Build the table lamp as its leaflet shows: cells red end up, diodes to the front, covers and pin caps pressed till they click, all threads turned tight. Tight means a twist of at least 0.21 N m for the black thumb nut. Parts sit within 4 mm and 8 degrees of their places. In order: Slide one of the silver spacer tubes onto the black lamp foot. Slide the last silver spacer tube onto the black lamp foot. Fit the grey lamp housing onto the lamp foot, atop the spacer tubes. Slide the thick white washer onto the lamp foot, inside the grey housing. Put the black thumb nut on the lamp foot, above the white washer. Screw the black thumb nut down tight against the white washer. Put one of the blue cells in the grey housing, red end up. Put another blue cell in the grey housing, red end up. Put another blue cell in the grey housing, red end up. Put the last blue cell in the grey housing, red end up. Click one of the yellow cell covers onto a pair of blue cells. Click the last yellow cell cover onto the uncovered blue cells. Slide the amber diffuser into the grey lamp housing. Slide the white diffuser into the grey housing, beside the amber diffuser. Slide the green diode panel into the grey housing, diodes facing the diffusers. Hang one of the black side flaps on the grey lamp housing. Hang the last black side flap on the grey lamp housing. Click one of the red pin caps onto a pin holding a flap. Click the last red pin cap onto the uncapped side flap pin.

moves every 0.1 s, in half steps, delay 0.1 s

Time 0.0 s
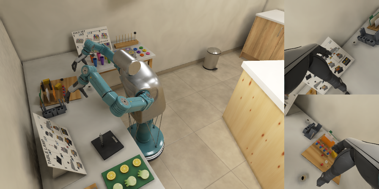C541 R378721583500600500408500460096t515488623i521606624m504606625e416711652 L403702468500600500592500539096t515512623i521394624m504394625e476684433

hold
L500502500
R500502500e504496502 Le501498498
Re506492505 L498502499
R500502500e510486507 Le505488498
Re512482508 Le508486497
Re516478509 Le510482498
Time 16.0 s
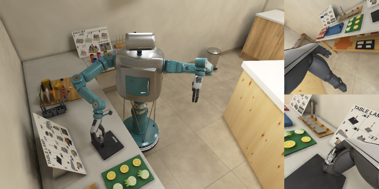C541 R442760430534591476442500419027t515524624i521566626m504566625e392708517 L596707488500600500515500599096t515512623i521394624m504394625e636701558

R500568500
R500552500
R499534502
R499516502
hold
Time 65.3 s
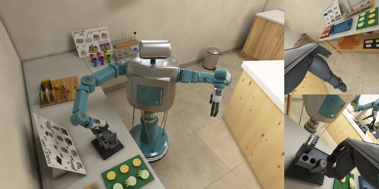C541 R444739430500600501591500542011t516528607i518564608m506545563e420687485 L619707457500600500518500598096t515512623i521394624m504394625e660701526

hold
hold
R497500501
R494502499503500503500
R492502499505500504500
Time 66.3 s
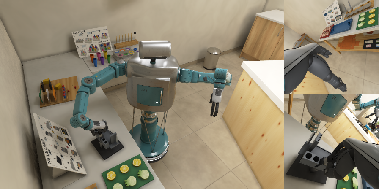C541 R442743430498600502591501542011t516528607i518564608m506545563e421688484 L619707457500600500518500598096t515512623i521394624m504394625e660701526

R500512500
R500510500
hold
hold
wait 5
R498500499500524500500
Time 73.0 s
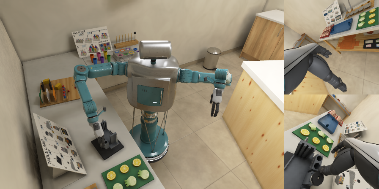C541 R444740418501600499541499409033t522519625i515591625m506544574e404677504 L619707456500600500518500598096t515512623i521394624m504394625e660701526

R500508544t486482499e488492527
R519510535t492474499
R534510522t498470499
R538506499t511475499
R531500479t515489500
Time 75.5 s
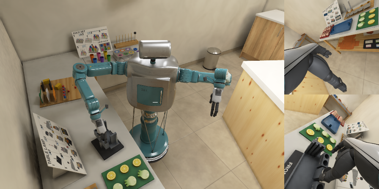C541 R449742423500600500542500409055t516497624i515591625m506544574e404676505 L619706457500600500518500598096t515512623i521394624m504394625e660701526

R500498461500500500500
R480500467t497508500
R463500481t494506500e499506497
R458502501t491502500e489504515
R461504520t490497500e481500527
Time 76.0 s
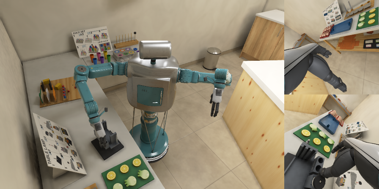C541 R446741416500600500542500409039t519513624i515591625m506544574e405677502 L619707457500600500517500598096t515512623i521394624m504394625e660701526

R476504533t492491500e478498530
R497504540t496488500
R513504539t501488500
R519502535t504490500
R529500518t506494500
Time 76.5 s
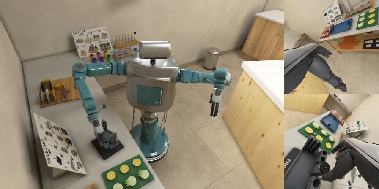C541 R445742425500600500542500409051t510501624i515591625m506544574e401677509 L619707457500600500518500598096t515512623i521394624m504394625e660701526

R545500487t504500500
R541500457t503503500
R513500438
R474500446t501502500
R442500474t499502500
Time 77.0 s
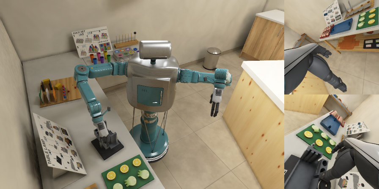C541 R450742415500600501542501409050t516503624i515591625m506544574e407677499 L619707457500600500518500598096t515512623i521394624m504394625e660701526

R438500512t499501500e478504530
R456502550
R480500555t500499500
R493500530t500499500
hold
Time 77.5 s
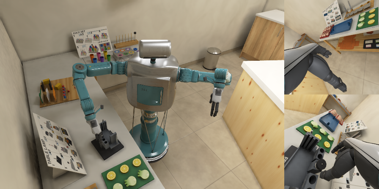C541 R440742423500600500542500409049t515504624i515591625m506544574e401678509 L619707457500600500518500598096t515512623i521394624m504394625e660700526

hold
R500500500
R499500502t500501499i500497496
R502506510t500505494i500491487
R503510519t501511486i501488483
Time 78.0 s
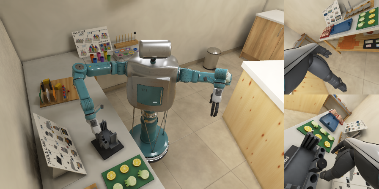C541 R441742424500600500542500409044t515505623i515586621m506544574e401678509 L619707457500600500518500598096t515512623i521394624m504394625e660700526

R504514526t501511484i501490487
R503514528500496500500t501509488i501492494
R504510521500476500500t500504494i500497498
R503506512500450500500i500496500
R503504503502430501500t500503499i500499500e503542484
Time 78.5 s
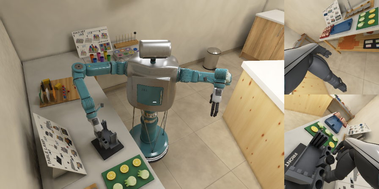C541 R441745430500600500558500418026t516518607i516574608m506544574e399681512 L619707457500600500518500598096t515512623i521394624m504394625e660700526

R503502499500418500500i501497499m500500499e512556464
R503502499500408500500t500503500i500499500m500500501
R502500501500402500500t500501500i500498500m500499500
R503500499500398500500t500499500i500501500m500500501
R503500499500398500500t500499500i500501500e570506413
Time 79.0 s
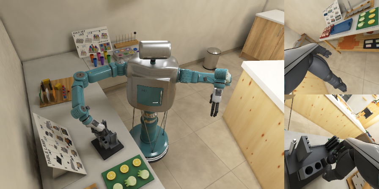C541 R442745430500600500599500488022t516520607i517571608m506543574e406692498 L619706457500600500518500598096t515512623i521394624m504394625e660701526

R504500500500410500500t500501500i500501500
R502500501501426503500
R499502502501452503500
hold
hold
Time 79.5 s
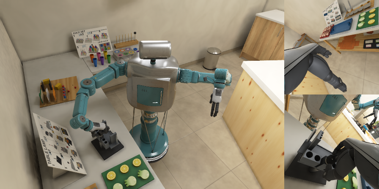C541 R443745430501600500591499542022t516521607i517573608m506544575e419692485 L619707457500600500518500598096t515512623i521394624m504394625e660701526

hold
hold
R501500498501504503500t501504500i501496500
R499500497501508503500t501505500i501495500
R498502499499512502500
R498500499499516502500i500495500
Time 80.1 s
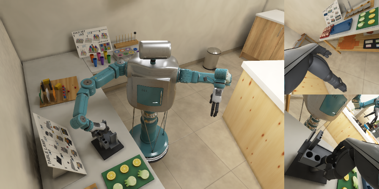C541 R442745429499600501592500539016t517525607i518569608m506544575e418692486 L619707457500600500518500598096t515512623i521394624m504394625e660701526

R498500499500532500500i500495500
R498500499500550500500t500502500i500495500e458492540
R497500501498572499500t500500499i500499500
R496500498497588501500t500506498i501493497m500500498
R496500498498596499500t502514494i503486493m500500497e441486577
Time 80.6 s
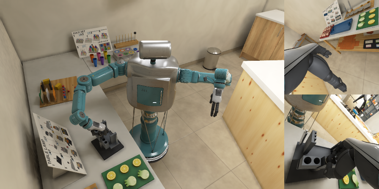C541 R442745429498600501599502486012t517527606i518565608m506544574e407691498 L619707457500600500518500598096t515512623i521394624m504394625e660701526

R496500500498598499500t502520491i504481489m500500497
R497500501498594499500t502519491m500500497
R497498501498588499500t502521490i503480489m500500497
R498498499496582498500i504480489m500500497e484472535
R498498499496578498500m500500497
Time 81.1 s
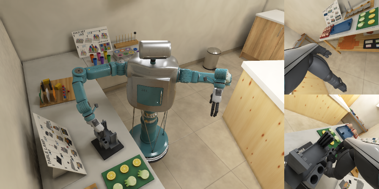C541 R441745429498600501562502422010t518529606i519564607m506544570e398685512 L619707457500600500518500598096t515512623i521394624m504394625e660701526

R499498502499576497500m500500497
R499498502498580499500
R500498500498584499500m500500497
R500500500498590499500
R500500500498596499500
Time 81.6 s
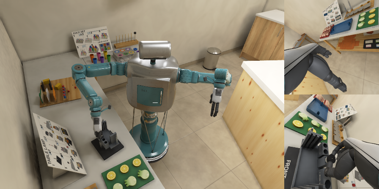C541 R441745430499600501494501400009t517529606i518563608m506544566e400682510 L619706457500600500518500598096t515512623i521394624m504394625e660701525

R500498500500598500500m500501498
R500498500500598500500e548488432
R500498500499598502500
R500498500499598502500
R501498498500600500500
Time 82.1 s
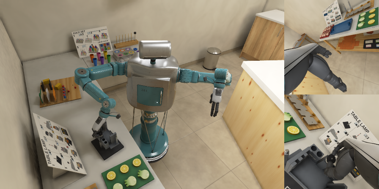C541 R441745431500600500419499441010t517529606i518563608m506545563e412681493 L619706457500600500518500598096t515512623i521394624m504394625e660701526

R501500498502600501500e566500440
R500500500502598501500e573478445
R500500500502598501500e574472452
R500500500500600500500e568480460
R500500500500598500500e563490467
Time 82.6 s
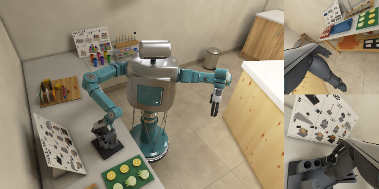C541 R442745431499600500404499526010t516529606i518563608m506545563e429678480 L619707457500600500518500598096t515512623i521394624m504394625e660701526

R500498500500586500500
R500498500500570500500t505519490m500500499e536512479
R500498500501544498500
hold
hold
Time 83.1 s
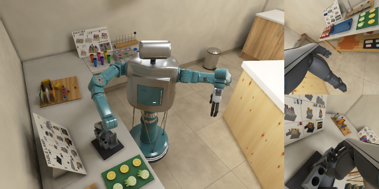C541 R442745431499600500435499576010t517529606i518563608m506545562e437679476 L619707457500600500518500598096t515512623i521394624m504394625e660701526

hold
Rt504517492i503483490
R498496499500496500500t501507497i501492497
R498498499501472498500t500499500i501500500
R496498500503442499500t499499500i501501500
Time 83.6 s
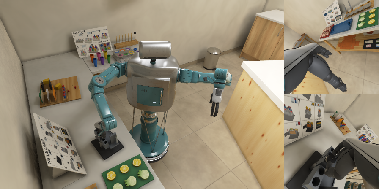C541 R442745431498600500433499574010t517529607i518564608m506545562e436678476 L619707457500600500518500598096t515512623i521394624m504394625e660701526

R496500500503412499500t499498500i500501499
R497500501503392499500t499498500i500502499e451464535
R497500501503384499500t498496499i499504499m500500501
R497500501503382499500t498492501i499508500m500499505e434470554
R497502501503380497500t499492500i499506500m500498507
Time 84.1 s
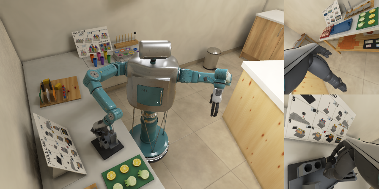C541 R441745430498600500400498495017t517524607i518568608m506545563e423670486 L619707457500600500518500598096t515512623i521394624m504394625e660701526

R500502500503380497500t500497499m500499509e414504573
R500500500501380498500t501501499
R500500500501382498500t501503499m500501505
R499500497501388498500t500502500e434534578
R499502497501394498500
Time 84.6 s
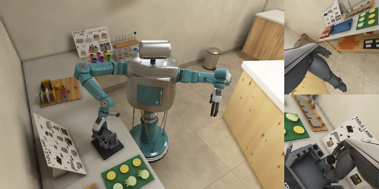C541 R441745430499600501458501409023t517520607i517573608m506544573e404674506 L619707457500600500518500598096t515512623i521394624m504394625e660701526

R498502499501406498500
R499500497501418498500
R500498496499426497500
R500498496499428497500
R499500497500428500500e495540496
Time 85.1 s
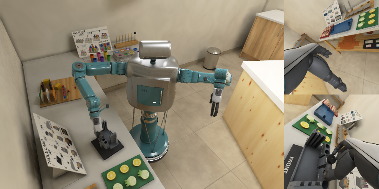C541 R442745430499600501542501409022t516521607i517573608m506544574e399679513 L619707457500600500518500598096t515512623i521394624m504394625e660701526

R501500498500428500500e499556487 Le500500500
R501502498500424500500e507562475
R500500500500410500500e522560455
R502504501502394501500
R503502499503384499500
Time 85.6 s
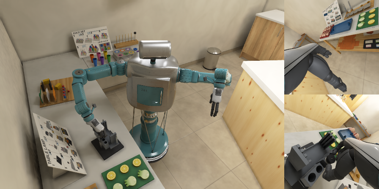C541 R441745429499600500589501455022t516521607i517573608m506544574e403693503 L619706457500600500518500598096t515512623i521394624m504394625e660701526

R504500500502384501500
R505498502500400500500
R504498502502422501500e568488436
R500500500501456503500
R499498497500484504500
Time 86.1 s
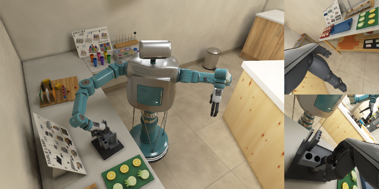C541 R443745430501600500592499539022t516521607i517573608m506544574e419694485 L619707457500600500518500598096t515512623i521394624m504394625e660701526

hold
hold
R500500500500500500500
hold
hold
R498498499500504500500t501505500i500495500
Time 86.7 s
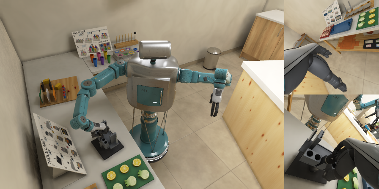C541 R442745429500600500591500542022t516521607i517573608m506544574e420694485 L619707457500600500518500598096t515512623i521394624m504394625e660701525

R497498501500508500500
R499500502500512500500i500495500
R500500500500516500500i500495500
R498500499500532500500t500501500i501495500
R498500499500550500500t500502500i501495500
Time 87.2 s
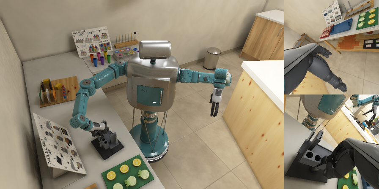C541 R442745429499600501595500532014t517526607i517567608m506544574e415694488 L619707457500600500518500598096t515512623i521394624m504394625e660701526

R498500499498572499500t500503500i500501500e441496563
R496500498498590499500t500501500i500499500
R496500500498598499500t501506497i501492496m500500499
R497500501498598499500t502514493i503483491m500500497e449484574
R497500501498594499500t503520490i504478487
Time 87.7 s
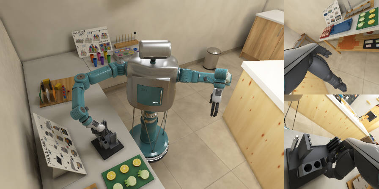C541 R442745429499600500592501460012t516528606i518565608m506544574e401692506 L619707457500600500518500598096t515512623i521394624m504394625e660701526

R497498501499590497500i504480489m500500497
R499498502499588497500t504521491i504480489m500500497
R499498502498584499500m500500497
R499498502498584499500m500500497
R499498502498586499500
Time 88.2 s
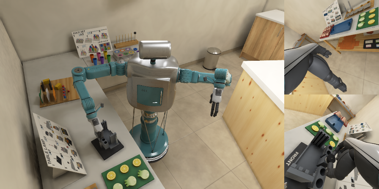C541 R441745430499600501535501406010t514529606i518564608m506544569e397688514 L619706457500600500518500598096t515512623i521394624m504394625e660701525

R499498502497590501500m500500497
R500498500497594501500
R500498500497598501500
R498498499497598501500t508520490m500500497e539490437
R498498499497598501500
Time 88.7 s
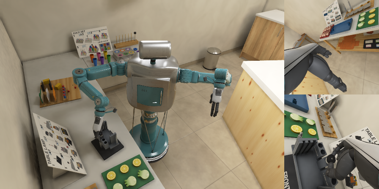C541 R441745430500600501454501411010t512529606i518563608m506544565e403687503 L619707457500600500518500598096t515512623i521394624m504394625e660701526

R500498500499600502500
R500498500499592502500
R500498500499568502500e542498455
R500498500499546502500
R500500500500492500500
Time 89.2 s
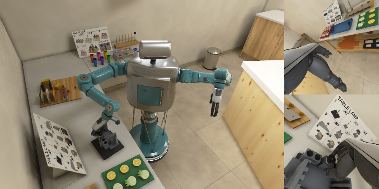C541 R441745430500600500406500465009t512529606i518563608m507544563e414687490 L619707457500600500518500598096t515512623i521394624m504394625e660701526

Rt510520490m500501500
hold
hold
hold
R500500500500510500500
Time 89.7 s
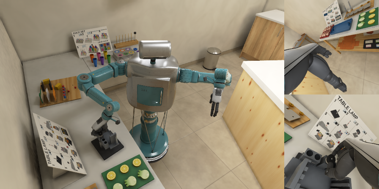C541 R441746431500600500409500458010t515529606i518563608m506545563e412687492 L619707457500600500518500598096t515512623i521394624m504394625e660701526

R500500500500520500500
R502500501500528500500
R502500501500532500500e522498479
R502500501502530501500e521484483
R502500501502524501500e520480485
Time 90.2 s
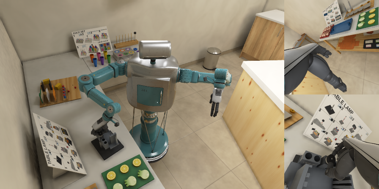C541 R441746431500600500402500479010t514529606i518563608m506545563e416686488 L619706457500600500518500598096t515512623i521394624m504394625e660701526

R502500501500514500500
hold
hold
Rt507516493i503486493
R500498500t503506498i501494498e503490499
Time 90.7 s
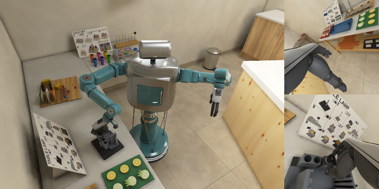C541 R442745431500600500401500484010t514529607i519563608m506545563e417685487 L619707457500600500518500598096t515512623i521394624m504394625e660701526

Rt500499500i499500500e506488496
Rt500498500i499501500
Rt500497500i499501499
Rt501497500i500501499
R500500500500502500500t500494499i499506499m500499502
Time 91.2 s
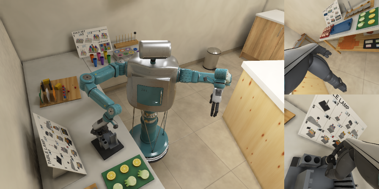C541 R441745431500600500401500485014t513526607i517566608m506545563e418683487 L619707457500600500518500598096t515512623i521394624m504394625e660701526

Rt502491501i499510500m500499505
Rt502495500i499508500m500498507
Rt502499500i499504500m500499507
Rt502501499i500500499m500500506
Ri500499500
